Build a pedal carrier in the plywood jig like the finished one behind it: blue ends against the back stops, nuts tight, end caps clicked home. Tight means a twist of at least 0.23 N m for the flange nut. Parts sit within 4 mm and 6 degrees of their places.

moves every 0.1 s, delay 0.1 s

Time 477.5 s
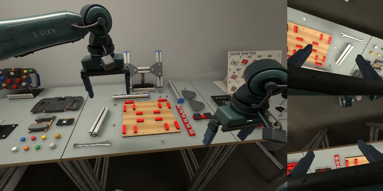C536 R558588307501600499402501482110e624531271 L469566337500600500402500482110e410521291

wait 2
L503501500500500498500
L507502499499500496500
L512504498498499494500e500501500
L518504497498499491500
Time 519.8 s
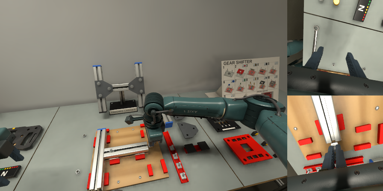C536 R505623326500600500481500598006e579565315 L400603292500600500482500598058e362548226

R495500499
R491500498
hold
R497499500
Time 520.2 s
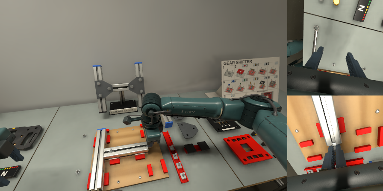C536 R503623326501600500481500598006e577565315 L400603292500600500482500598058e362548226

hold
hold
R493500499
R486500497
R482500496
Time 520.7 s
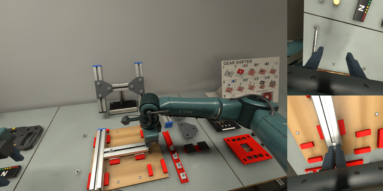C536 R501623326500600500481500598006e576565316 L400603292500600500482500598058e362548226

R483500497
R487500498
R492500499
R496500499
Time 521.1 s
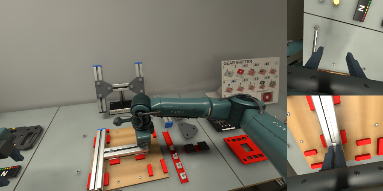C536 R495623324501600500481500598006e569566317 L400603292500600500482500598058e362548226

hold
hold
hold
R500500500500500500516
hold
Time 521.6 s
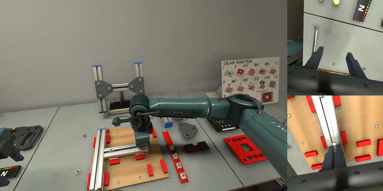C536 R494623324500600500481500598006e568566318 L400603292500600500482500598058e362548226

hold
hold
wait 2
R500496500
R500488500
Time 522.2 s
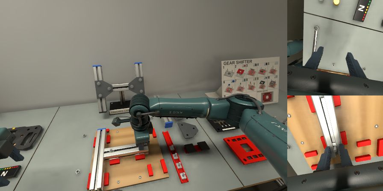C536 R494623324500600500481500598022e568566318 L400603292500600500482500598058e362548226

R504482505500496500540
R510483514500487500540
R519490526500476499540
R527497539500464499500
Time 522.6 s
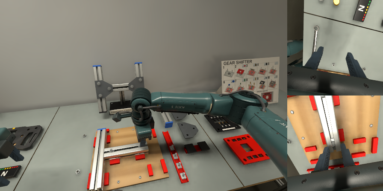C536 R496617327500600500474500596032e570563318 L400603292500600500482500598058e362548227

R533503547499456500500
R535505550500452500500
R535506550500452500500
R535506550500452500500
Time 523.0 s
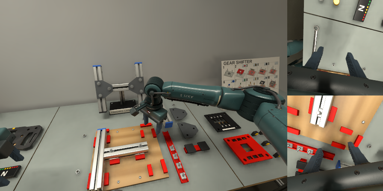C536 R507617342501600499431501572063e577559317 L400603292500600500482500598058e362548226

R534505550500452500500
R533504548501453500500
R527507539501462500500
R518513525501474500500
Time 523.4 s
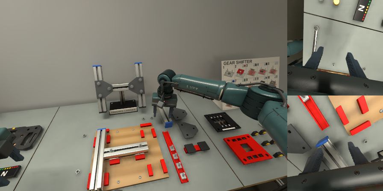C536 R523620365501600499400501505063e579557317 L400603292500600500482500598058e362548226

R508513512500486500500
R503507505
hold
hold
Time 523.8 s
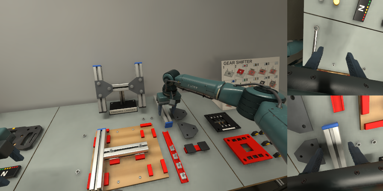C536 R528624372501600499402500480063e577558317 L400603292500600500482500598058e362548226

hold
R498503508
R496507515
R496512515
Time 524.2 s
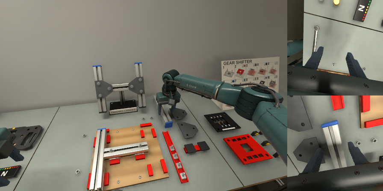C536 R528624374501600499402501480063e575559318 L400603292500600500482500598058e362548227

R497515511
R499516506
R500515502
R500510501
